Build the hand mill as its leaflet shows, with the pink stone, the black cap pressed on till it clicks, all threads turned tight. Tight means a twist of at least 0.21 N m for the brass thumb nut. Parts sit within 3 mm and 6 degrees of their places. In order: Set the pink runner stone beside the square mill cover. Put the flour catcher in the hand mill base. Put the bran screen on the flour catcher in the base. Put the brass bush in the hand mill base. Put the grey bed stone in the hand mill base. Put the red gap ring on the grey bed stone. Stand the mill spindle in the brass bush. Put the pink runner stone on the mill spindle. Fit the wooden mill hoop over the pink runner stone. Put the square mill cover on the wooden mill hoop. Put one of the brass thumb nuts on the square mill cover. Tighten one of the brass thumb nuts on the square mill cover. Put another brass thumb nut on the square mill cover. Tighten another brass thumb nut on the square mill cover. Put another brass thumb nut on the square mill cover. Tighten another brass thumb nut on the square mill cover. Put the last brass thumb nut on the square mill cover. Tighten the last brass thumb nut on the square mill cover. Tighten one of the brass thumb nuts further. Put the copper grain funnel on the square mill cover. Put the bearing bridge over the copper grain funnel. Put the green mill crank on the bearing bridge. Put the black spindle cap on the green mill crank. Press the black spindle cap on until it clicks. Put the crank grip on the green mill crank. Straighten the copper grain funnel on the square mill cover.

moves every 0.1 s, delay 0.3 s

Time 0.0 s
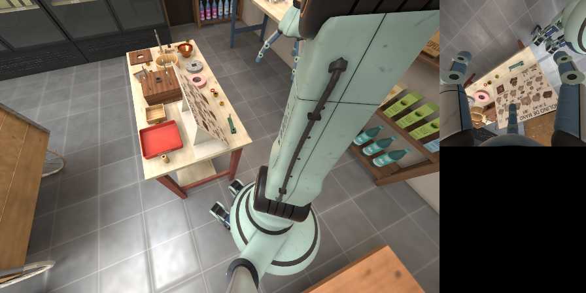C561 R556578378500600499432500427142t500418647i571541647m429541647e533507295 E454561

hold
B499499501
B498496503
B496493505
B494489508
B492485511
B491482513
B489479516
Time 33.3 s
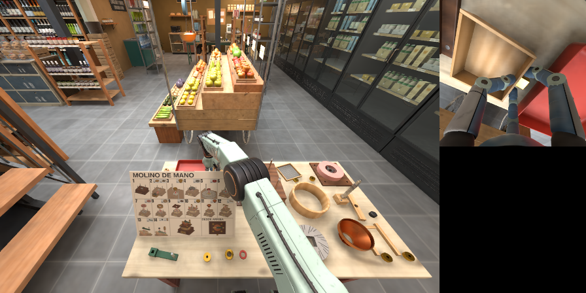C541 R492674387512599499401512504024t500498643i525515647m475516647e520584313 E500541

R500499500i500494499m500493498
R500495500i499492499m501491499
R500489500t500507495i499491498m501489499
R500479499
R500468499
R501456498
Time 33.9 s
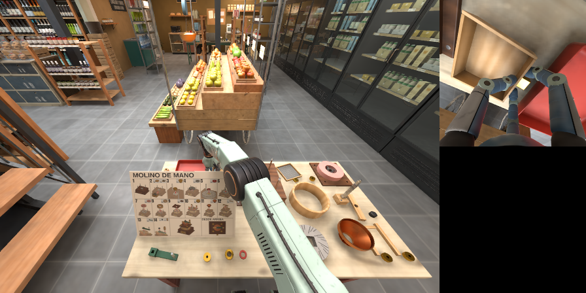C541 R492673387512599499401512504023t500500644i525516647m475516646e521584313 E500541

R502449497
R502447497
R501447497
R501449497
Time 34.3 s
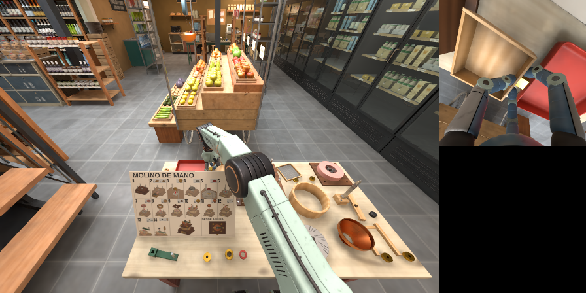C541 R492659387512599499401512504023t500498644i525514647m475513647e521576311 E500541

R502454497
R501463498
R501474498
R500486499
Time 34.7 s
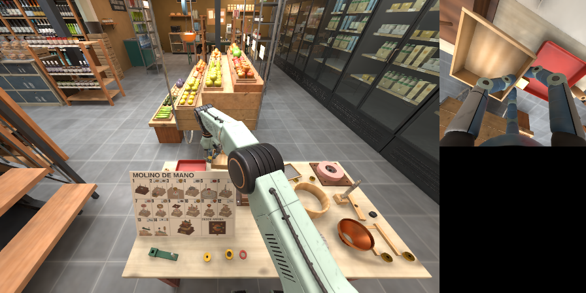C541 R493636386512599499401512504023t500498644i525514646m475513647e523566308 E500541

hold
R500500500
hold
hold
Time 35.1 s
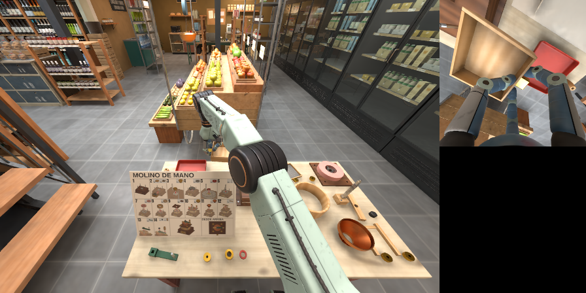C541 R493624385512599499401512504023t500498644i525514646m475513647e523564307 E500541

B499497500
B498493500
B497488500
B497483500
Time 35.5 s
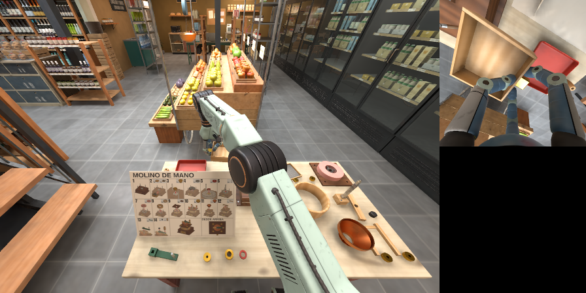C541 R493624385512599499401512504023t500498644i525514646m475513647e523564307 E500541

B496478500
B495474500
B493471500
B493468500
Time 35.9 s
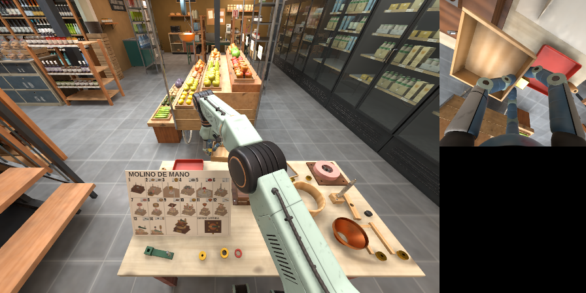C541 R493624385512599499401512504023t500498644i525514646m475513647e522564307 E500541

B493466500
B493465501
B492464501
B492464500
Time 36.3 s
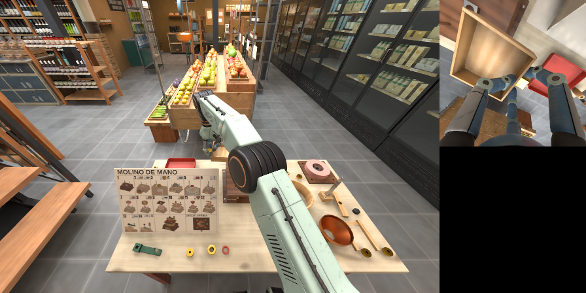C541 R493624385512599499401512504023t500498644i525514646m475513647e521564307 E500541

B492464500
B493465500
B493467500
B493470500
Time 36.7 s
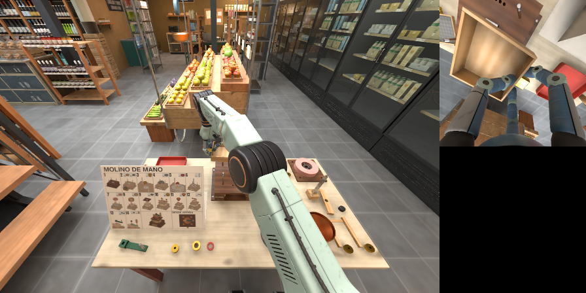C541 R493624385512599499401512504023t500498644i525514646m475513647e521564307 E500541

B494473500
B495477500
B496482500
B497487500
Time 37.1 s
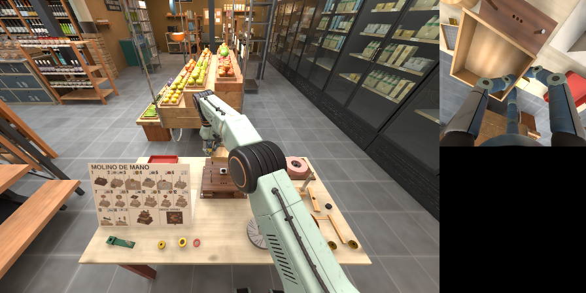C541 R493624385512599499401512504023t500498644i525514646m475513647e521564307 E500541

B498491500
hold
hold
hold
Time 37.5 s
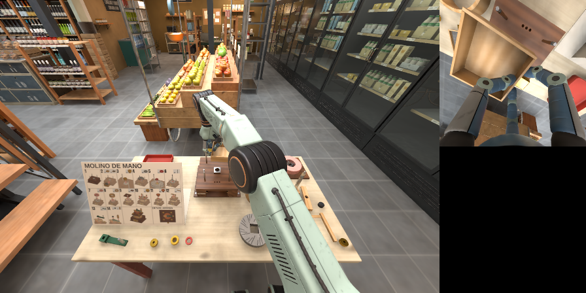C541 R493624385512599499401512504023t500498644i525514646m475513647e522564307 E500541

hold
hold
R501498489499495500500
R501497476498488501500
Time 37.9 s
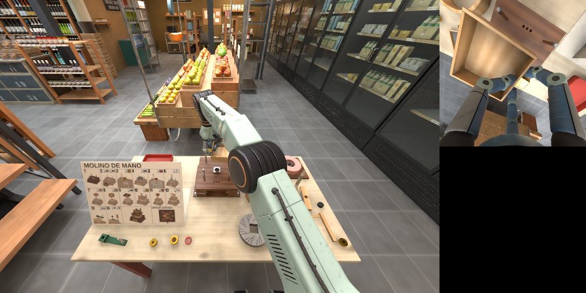C541 R493624385512599499401512504023t500498644i525514646m475513647e523564307 E500541

R502495464498480502500
R503495458497473502500
R503495458496469502500
R502496461495469503500
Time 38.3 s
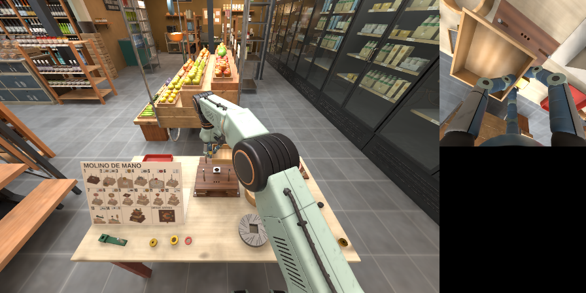C541 R494624378511599499401511491023t500498644i525514646m475513647e525556303 E500541

R502497463496468503500
R502497464496468503500
R502497465497468503500
R502498466497468503500
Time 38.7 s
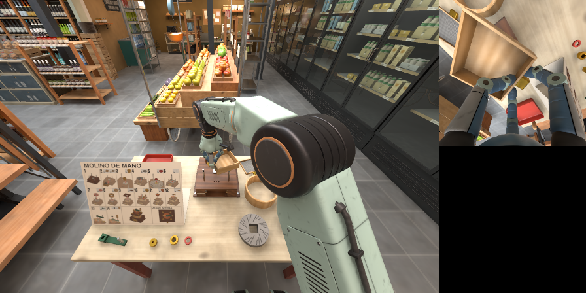C541 R495622361507600498415505447023t500498644i525514646m475513647e531537290 E500541

R503502464497468503500
R503508463498469503500
R502521465498472503500
R502534469498477502500
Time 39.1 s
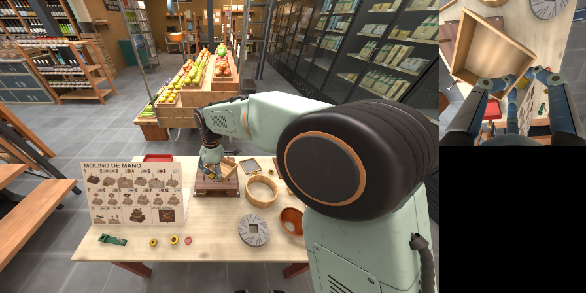C541 R496621345504600497450499414023t500498644i525514646m475513647e535527279 E500541

R501542474499482502500
R501544478499487502500
R501546483499491501500
R501548488500494501500
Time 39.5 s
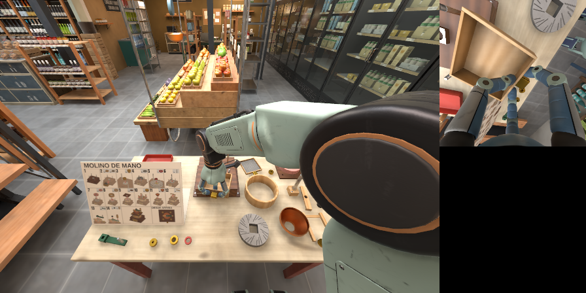C541 R497633331502600495487495401023t500498644i525514646m475513647e538523273 E500541

R500546492500497501500
R500542494500498500500
R500533497
R500523498
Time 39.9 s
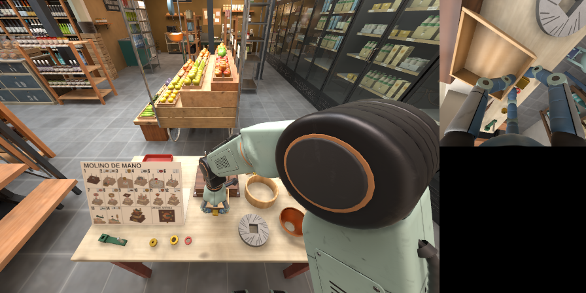C541 R498653324500600494500494400023t500498644i525514646m475513647e535527278 E500541

R501511499
R501503500
R500499501501500501500
hold
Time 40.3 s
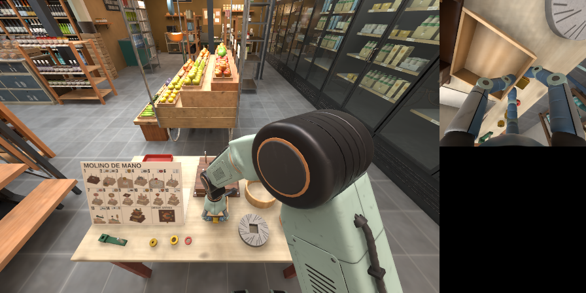C541 R498666322501600494501494400023t500498644i525514646m475513647e530533285 E500541

hold
R500500500
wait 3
R500501507500498500500
R500502512500497500500
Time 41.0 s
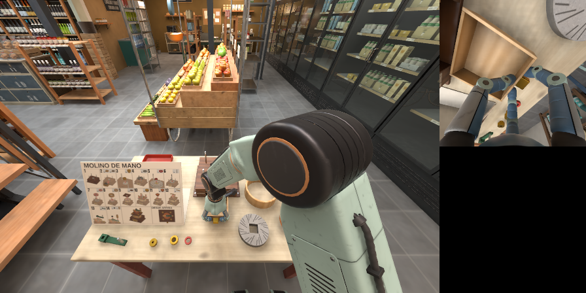C541 R498666322500600495501495400023t500498644i525514646m475513647e530533285 E500541

R500502509
hold
hold
hold
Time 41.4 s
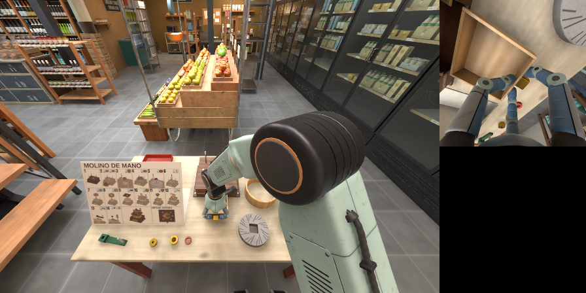C541 R498667325500600495504495400023t500498644i525514646m475513647e530535286 E500541

R500500503
R500500505
R500500505
R500499503
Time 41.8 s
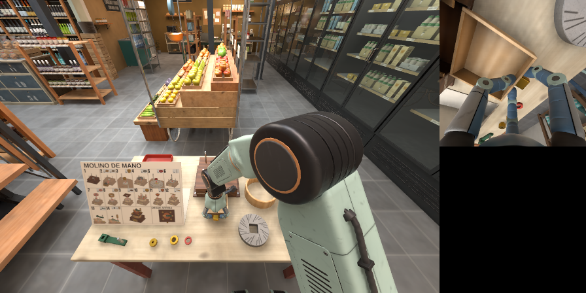C541 R498667326500600495504495400023t500498644i525514646m475513647e530535287 E500541

R500497501
R500496500
R500496500501500500500
R500498500502500500500
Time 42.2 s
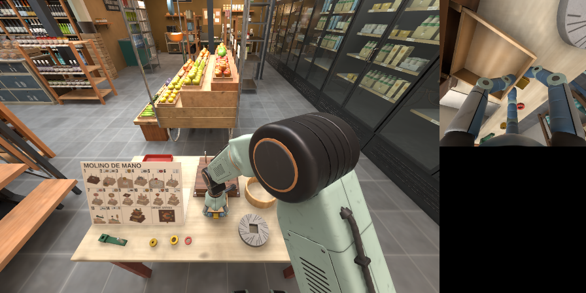C541 R498667327500600494504494400023t500498644i525514646m475513647e530536287 E500541

R500502500504500500500
R500505500507500500500
R500506500508500500500
R500506501507500500500
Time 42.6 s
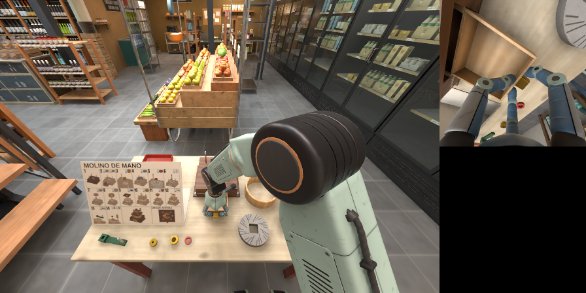C541 R498666328500600497504497400023t500498644i525514646m475513647e530535286 E500541

R500507502506500500500
R500506503505500500500
R500503502
hold
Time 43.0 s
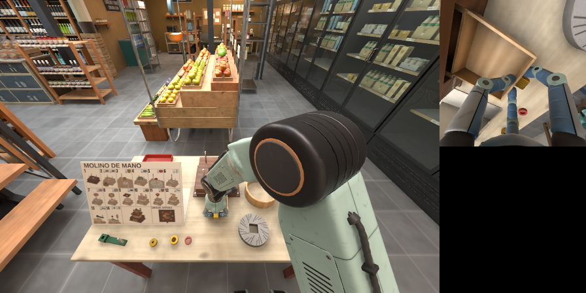C541 R498669328500600507504507400023t500498644i525514646m475513647e529534286 E500541

R500500500501500500500
hold
hold
R500501509502500500500
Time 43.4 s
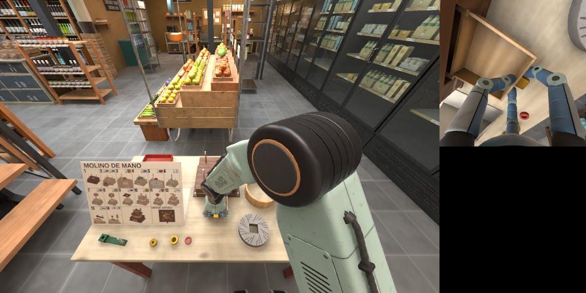C541 R498670329500599510504510401023t500498644i525514646m475513647e529535286 E500541

R500503517503500500500
R500503520
R500501518502500501500
R501500511
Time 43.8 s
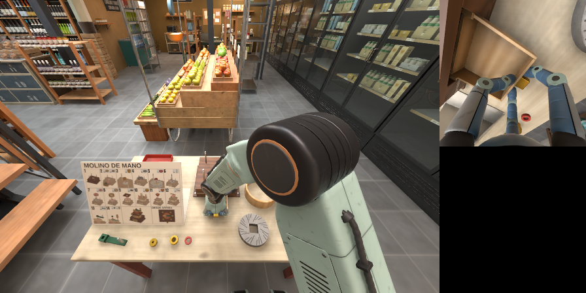C541 R498671332500599512504512401023t500498644i525514646m475513647e528535286 E500541

hold
hold
hold
Rt500485502i512507500m488507500
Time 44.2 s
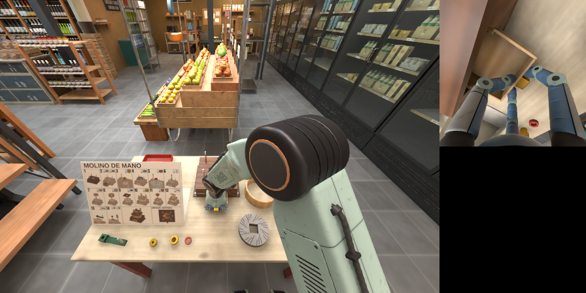C541 R498671338499599514504514401023t500498644i525514646m475513647e528537289 E500541

Rt500489498i512507499m488507499
Rt500489498i512507499m488507499
Rt500483501i505504500m495504500
Rt500487503i499500500m501501500
Rt500492504i497498501m504499501
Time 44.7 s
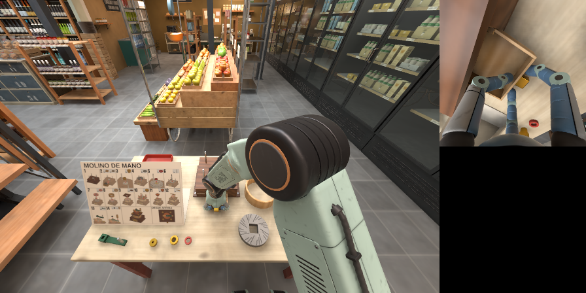C541 R498671338499599515504515401040t500489644i532518646m468516647e528537289 E500541

Rm504499500
Ri498499500
Ri498499500
hold
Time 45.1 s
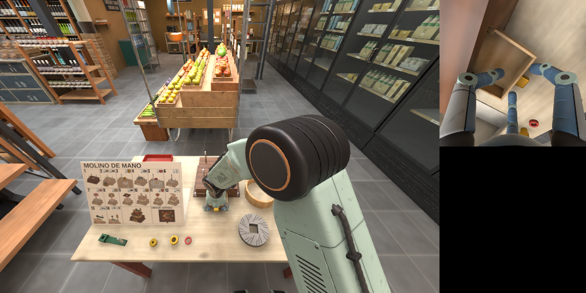C541 R498671338499599515504515401055t500475646i535520646m465520646e528537289 E500541

hold
R500488499
R500479496
R500485481504501499500
R501497465509502499500
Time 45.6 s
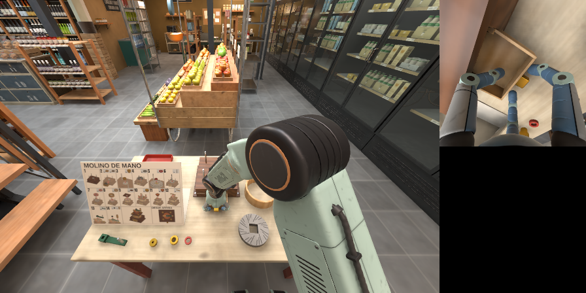C541 R498671338499599514504515401051t500475647i532519646m467519646e529537289 E500541

R500507462509501500500
R499516468507501500500
R499520481505501500500
R499518497
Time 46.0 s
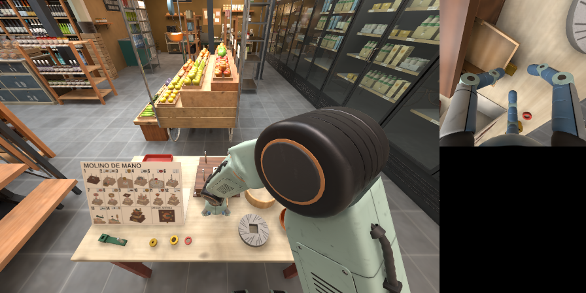C541 R498666328500597523502523403051t500475647i532519646m467519646e530531282 E500541

R500513512
R501506523
R501501528
R501500528t500498500
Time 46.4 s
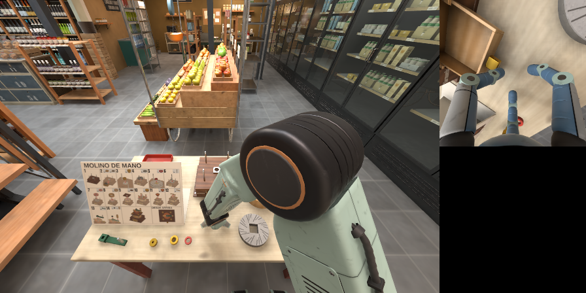C541 R498673322500596529502529404051t500475647i532519646m467519646e526533282 E500541

R500500525
R500500518
R499499511501500500500
R500499505t500499501
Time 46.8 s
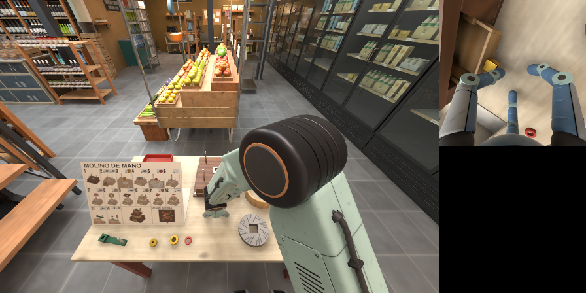C541 R498674334500596528502528404051t500476646i532519646m467519646e526536286 E500541

Rt500500501
hold
Rt500501500
R500499496t500494499i495497500m506496500
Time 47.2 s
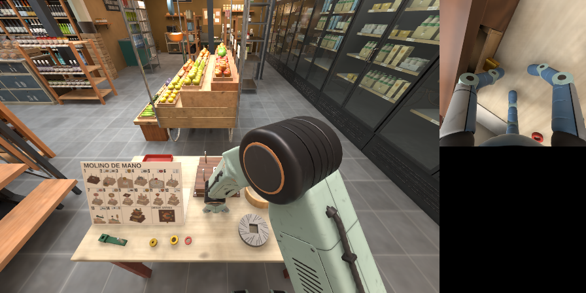C541 R498674338500596529502529404051t500475647i532519646m467519646e526538288 E500541

R500496484
R501487479500502501500t500495500
R504470489500507502500
R509457502499514504500m501500500
R513454511498523507500i499500500
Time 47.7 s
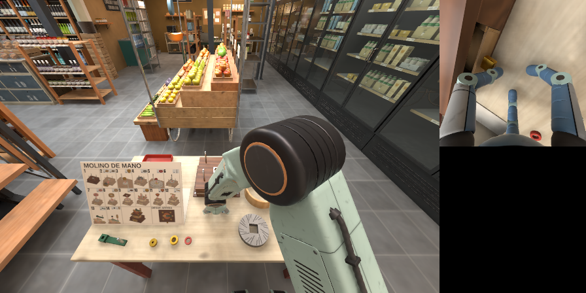C541 R498674335500596529501529404048t500471646i529517646m471517646e526536286 E500541

R515455516498530509500
R515461516498533510500
R514466516499533510500
R513469516499534510500
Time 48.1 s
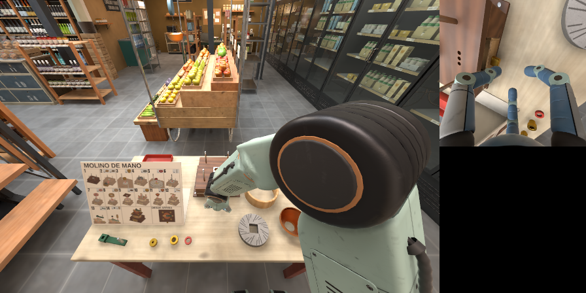C541 R501657334499596529479528406046t500469647i527516646m473516646e534526277 E500541

R513471514498534509500
R512474514498534509500
R511477514499534509500
R511483513499535509500
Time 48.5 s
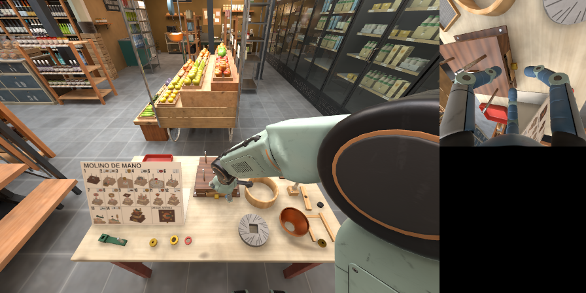C541 R507641341499596527433519428046t500469647i527516646m473516646e542521271 E500541

R511488512499534509500
R511491512499533509500
R511493511499533509500
R510496511498534509500
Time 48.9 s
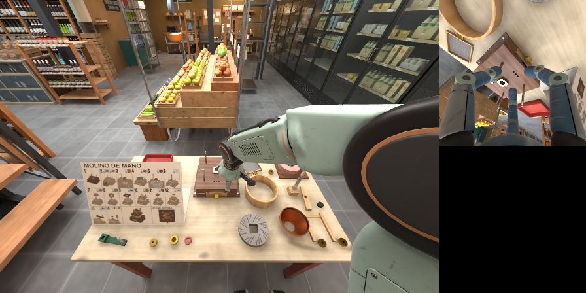C541 R513632347499597525404506472046t500469647i527516646m473516646e545519268 E500541

R510498512498534508500
R509499511499534508500
R509499511499535508500
R510499510498534508500
